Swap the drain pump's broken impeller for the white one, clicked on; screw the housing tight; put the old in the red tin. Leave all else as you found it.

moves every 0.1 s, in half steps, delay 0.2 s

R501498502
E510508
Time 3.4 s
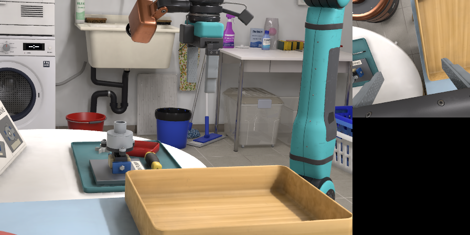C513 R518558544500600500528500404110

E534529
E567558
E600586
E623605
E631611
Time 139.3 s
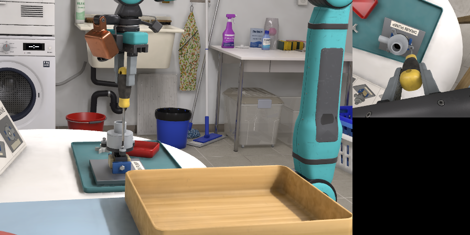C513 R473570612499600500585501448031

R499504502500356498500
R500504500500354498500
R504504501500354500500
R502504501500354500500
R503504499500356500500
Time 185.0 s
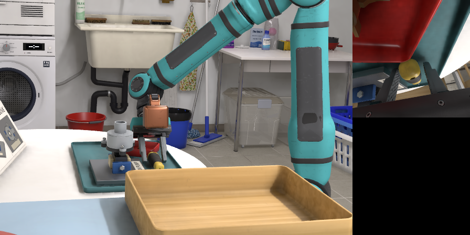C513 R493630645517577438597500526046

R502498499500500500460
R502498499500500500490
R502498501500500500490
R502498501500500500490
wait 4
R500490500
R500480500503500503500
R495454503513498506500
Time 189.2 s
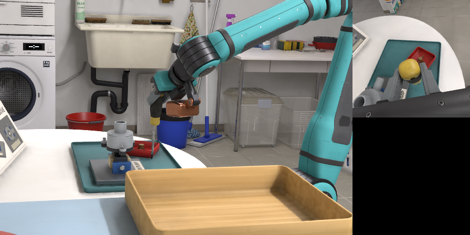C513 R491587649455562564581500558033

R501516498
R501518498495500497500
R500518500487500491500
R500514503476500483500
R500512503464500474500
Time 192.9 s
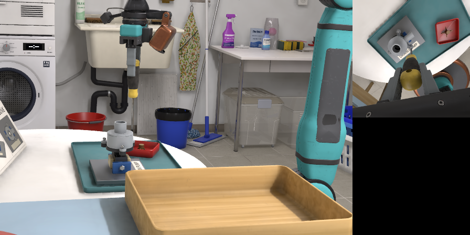C513 R477567633500600500518500598031

hold
R502500502
R502502502
R502506502
R502508502
R502510502
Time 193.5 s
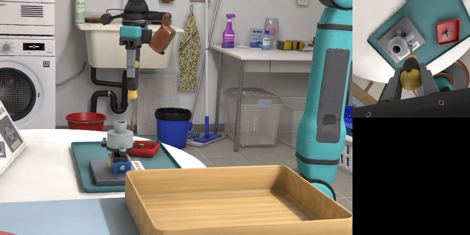C513 R476568633500600500518500598031

R502508500500506500500
R504506501500546502500
R506504501500590502500
R503504503500626500500
R503504501500640500500
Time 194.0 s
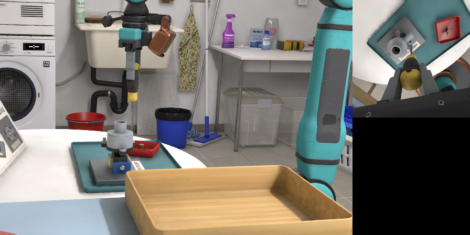C513 R477569633500600500529500596031

R502504503499646498500
R504504502500646500500
R504504501500648500500
R504504500500648500500
R504504499500648500500
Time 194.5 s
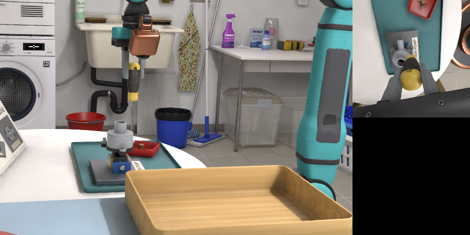C513 R477569633500600500598500519031

R504504500500648500500
R504504499500646500500
R504504498500646500500
R503504498500646500500
R503504497500648500500
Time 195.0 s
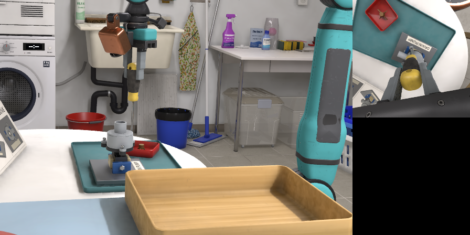C513 R477569633500600500574500433031

R501504498500648500500
R501504498500648500500
R504504498500648502500
R504504498500648502500
R503504497501648502500
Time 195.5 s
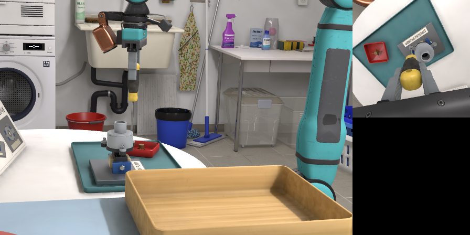C513 R477569633500600500470500405031

R499504498500648500500
R497504500499646498500
R499504502498646499500
R500502500500646500500
R500502502500648500500
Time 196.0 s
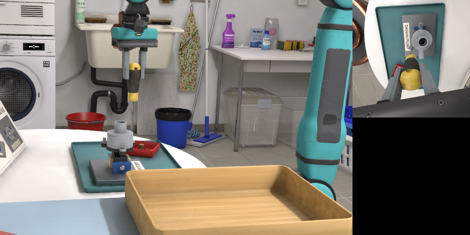C513 R477569633500600500405500467031

R500502502500648500500
R500502502500648500500
R501502502500646500500
R503502501501614502500
R501502501500570500500
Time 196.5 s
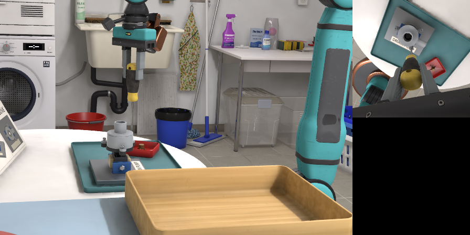C513 R477569633500600500424500565031

hold
R502502501500510500500
hold
hold
R502496501
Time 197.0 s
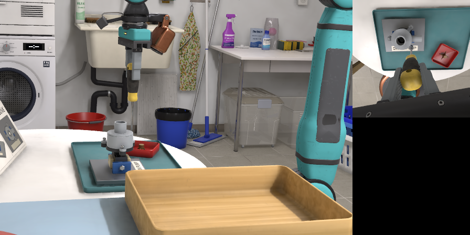C513 R477569633500600500455500589031

R502490501500492500500
R502488501500456500500
R500490500500412500500
R504494498502378501500
R504496495502364501500
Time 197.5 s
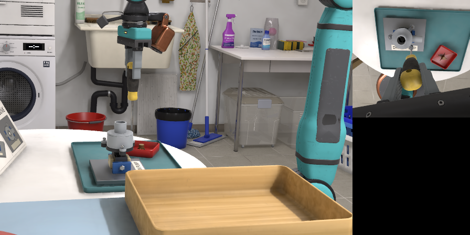C513 R477568633500600500445500584031

R504496496501360501500
R503496498500358500500
R504498501500358500500
R504498499500358500500
R506498500500358502500
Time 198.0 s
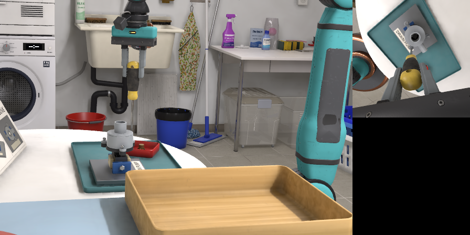C513 R477568632500600500400500493031

R506496502499356502500
R505496503499356502500
R503496503500356500500
R503498503500358500500
R502498504500358500500
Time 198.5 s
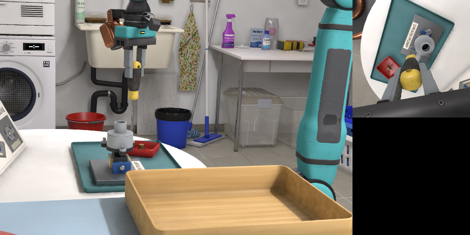C513 R477568633499600500453500411031

R502498501500358500500
R502498502500358500500
R502498502500356500500
R501498503500356500500
R502496501500356500500
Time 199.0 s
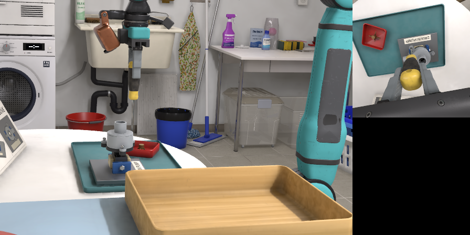C513 R477568633500600500541500409031

R501496501500358500500
R501496502500358500500
R501498502500358500500
R500498502500358500500
R500498502500360500500
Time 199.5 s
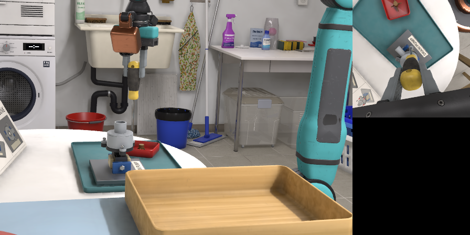C513 R477568633500600500599500487031

R500504502500394500500
R502512501
R500514500501510498500
R501508498501572498500
R503506499501616498500
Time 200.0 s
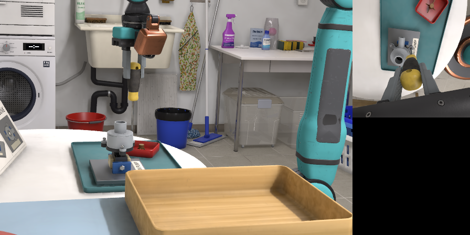C513 R477569633499600499582501557031

R503506499501638498500
R506506500500644500500
R506506499500646500500
R506504499500644500500
R502504499499644498500
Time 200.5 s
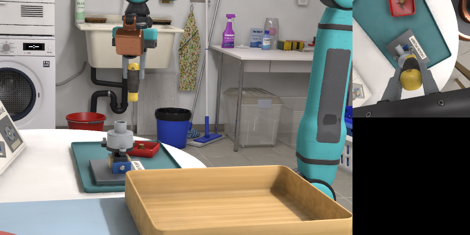C513 R477569633500600500598500481031

R502504499499644498500
R503504500499646498500
R504504498500646500500
R504504497500646500500
R501504498501646498500
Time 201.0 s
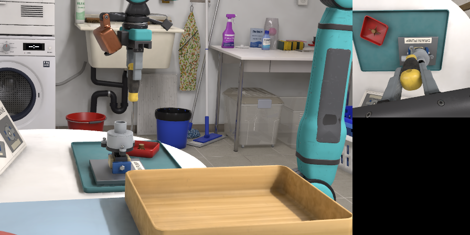C513 R477569633500600500536500407031

R500504498500646498500
R500504498500644498500
R502504499500644500500
R502504499500644500500
R501504499500646500500
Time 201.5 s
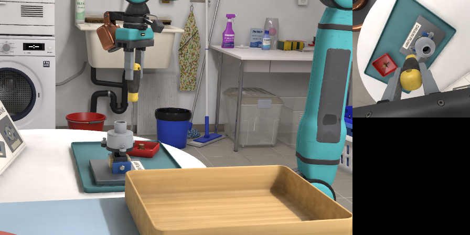C513 R477569633500600500440500420031

R498504499501646498500
R498504499501646498500
R498504500500646498500
R500504500500644500500
R500504502500644500500
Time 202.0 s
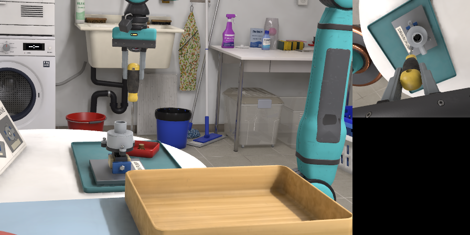C513 R477570633500600500402500519031

R501504502500644500500
R501500502500618500500
R501492501500574500500
R502488501500506500500
R503488499500440500500
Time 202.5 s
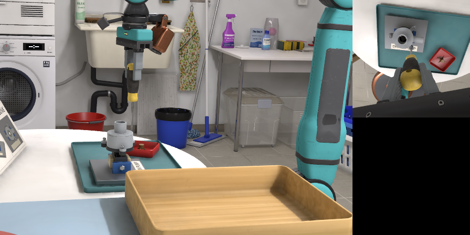C513 R477570633500600500448500586031

R503492499500390500500
R501496498500366500500
R501496499500360500500
R505496497501358502500
R506496498501358502500
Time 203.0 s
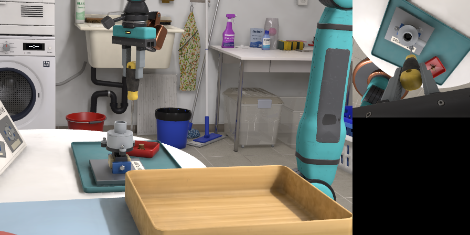C513 R477568633501600500413501549031

R506498499500358502500
R504498500500358500500
R504498501500358500500
R504498502500358500500
R505496503499356502500
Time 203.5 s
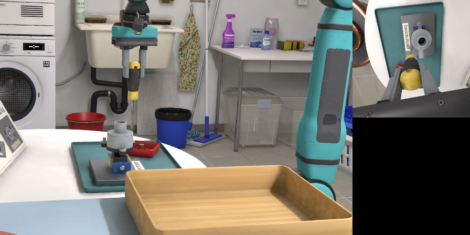C513 R477568632500600500417500444031

R504496504499356501500
R505496504498356501500
R503498501500358500500
R502498502500358500500
R500498502500358500500
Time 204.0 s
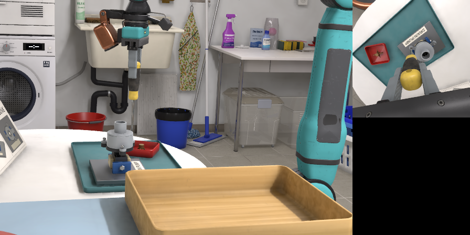C513 R478568633500600500494500400031

R501498502500358500500
R501498503500358500500
R502498501500356500500
R501496501500356500500
R501496502500356500500
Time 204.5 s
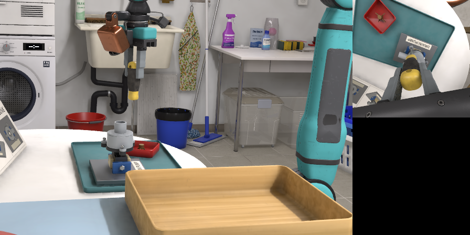C513 R477568633500600500581500442031

R501496502500358500500
R500498502500358500500
R500498500500378500500
R500498500500420500500
hold
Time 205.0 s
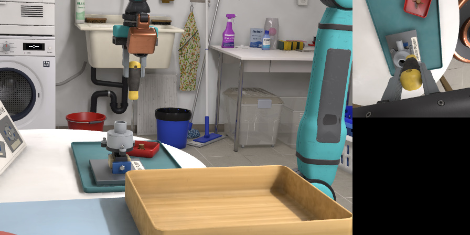C513 R477568633500600500589500546031

hold
R502498501500496500500
hold
hold
hold
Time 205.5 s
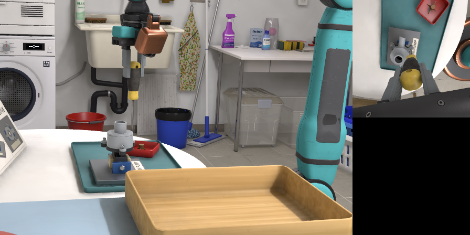C513 R477568633500600500580500560031

R503506500
R503512500500506500500
R503512500500544500500
R504506501500588500500
R503506499501624498500
R503506499501638498500
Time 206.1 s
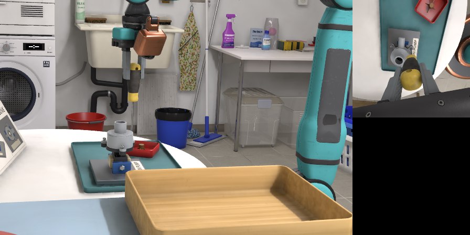C513 R477570633499600499590501544031

R502506499501642498500
R504504498500644500500
R504504500500644500500
R504504499500644500500
R503504498500644500500
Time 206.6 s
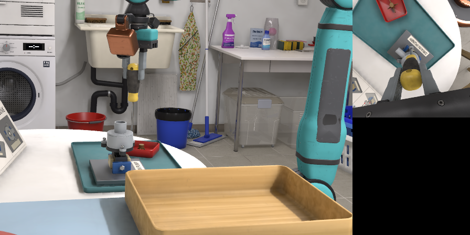C513 R477570633500600500586500449031

R503504497500644500500
R504504498500644500500
R502504496500644500500
R503504497500644500500
R502504496500644500500
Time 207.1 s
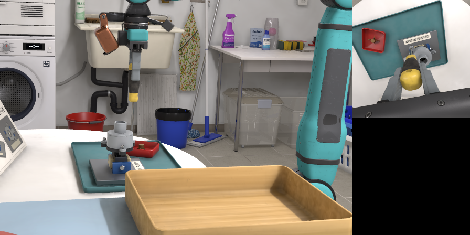C513 R477570633500600500513500401031

R502504500498644500500
R499504503497644499500
R497504499499644498500
R499504501499644499500
R501504498500644500500
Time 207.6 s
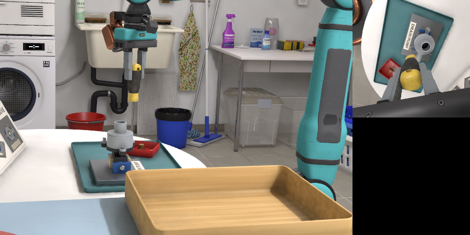C513 R477570633500600499417499445031

R500504500500644500500
R500504500500644500500
R498504500500644498500
R500504500500644500500
R501504502500642500500
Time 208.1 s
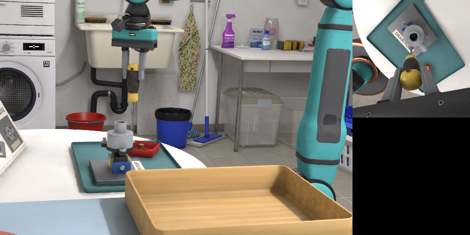C513 R477570633500600500409500541031

R501498502500608500500
R501490501
R502488501500490500500
R503488499500428500500
R503492499500384500500
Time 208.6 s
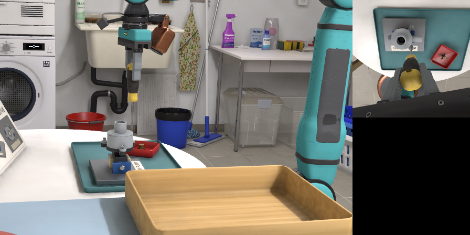C513 R477569633500600500453500588031

R501496498500366500500
R501498499500360500500
R506498498501358502500
R506498500501358502500
R506496499500358502500
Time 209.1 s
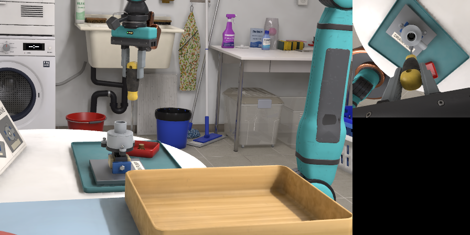C513 R477569633500600500404500527031

R502496500500358500500
R502498500500356500500
R502498501500356500500
R505498504499358502500
R505496503499358501500
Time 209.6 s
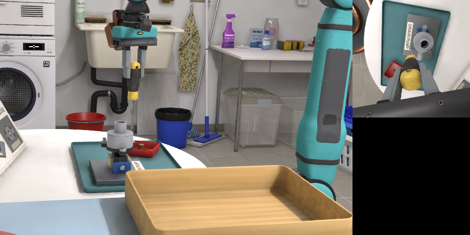C513 R477569633500600500426500432031

R503496501500358500500
R503496501500356500500
R500498502500356500500
R502498502500358500500
R502498501500358500500
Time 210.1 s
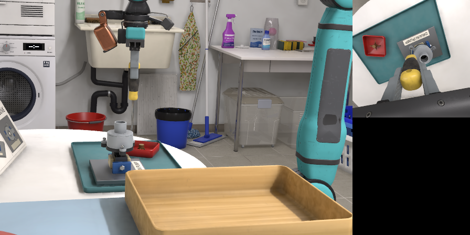C513 R477568633500600500528500404031

R502498501500358500500
R502498501500356500500
R501498502500356500500
R501496502500358500500
R501496502500358500500
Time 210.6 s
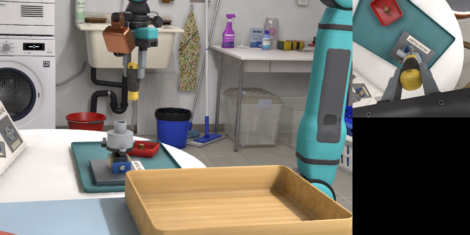C513 R477569633500600500593500463031

R500496502500358500500
R502504502500384500500
R502512501
R502514501500498500500
R503508499500562500500
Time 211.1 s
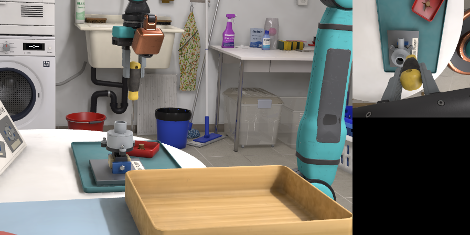C513 R477569633500600500584500554031

R503506500501608498500
R503506499501634498500
R503504499501642498500
R502504500500644498500
R504504500500644500500
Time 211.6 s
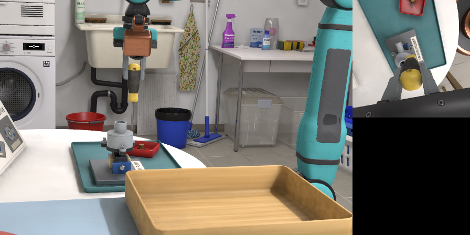C513 R477570633500600500600500506031

R504504499500646500500
R504504500500646500500
R504504499500646500500
R504504498500646500500
R504504497500646500500
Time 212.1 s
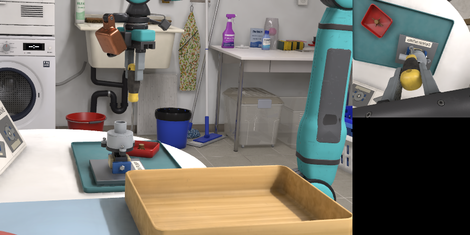C513 R477570633500600500549500413031

R501504498501644498500
R500504498500644498500
R500504498500644498500
R501504498500646500500
R502504499500646500500
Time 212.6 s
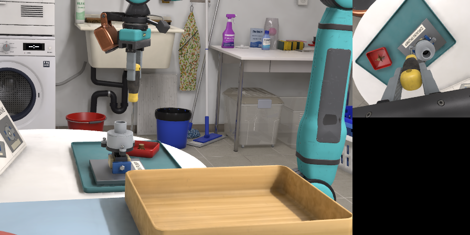C513 R477570633500600500461500408031

R502504499500646500500
R499504502498646499500
R499504502498646499500
R498504499501644498500
R498504500500644498500
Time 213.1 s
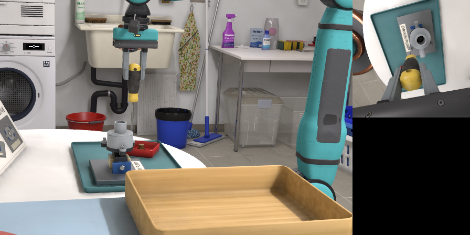C513 R477570633500600500400500495031

R502504500500644500500
R501504502500646500500
R501504502500626500500
R501504501500584500500
hold
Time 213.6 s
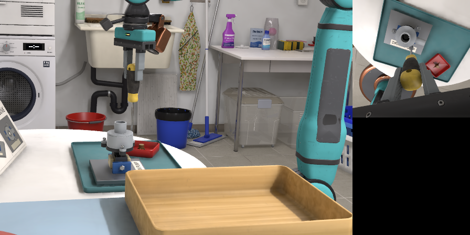C513 R477570633500600500434500575031

R502504501500514500500
hold
hold
R502496501
R502490501500494500500
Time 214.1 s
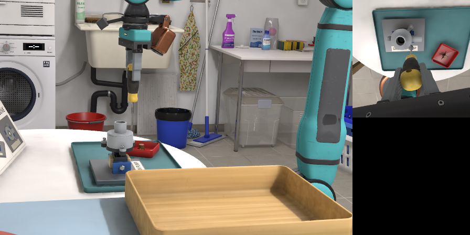C513 R477570633500600500456500590031

R502488501500456500500
R503488499500412500500
R501492498500378500500
R504496495502364501500
R504498496501358501500
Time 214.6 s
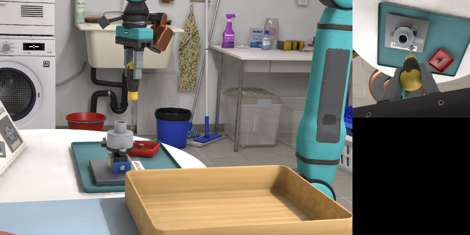C513 R477569633500600500432500573031

R505498497501358502500
R504496499500358500500
R502496500500358500500
R504496500500356500500
R506498502499356502500
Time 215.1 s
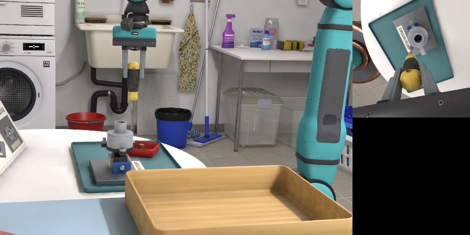C513 R477569632500600500401500483031

R505498503499358502500
R505498504499358502500
R503498503500358500500
R502498504500356500500
R502496501500356500500
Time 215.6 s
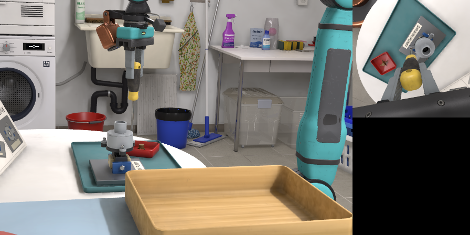C513 R477569633500600500472500404031

R502496502500358500500
R502496500500358500500
R501498503500358500500
R502498501500356500500
R501498501500356500500
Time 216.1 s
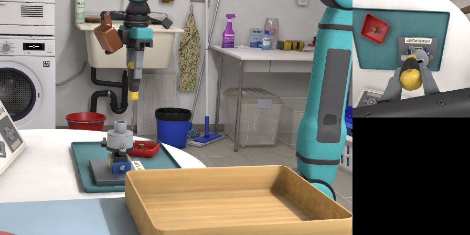C513 R477569633500600500567500425031

R501498502500358500500
R501498502500358500500
R500498502500358500500
R500498502500360500500
R500504502500394500500
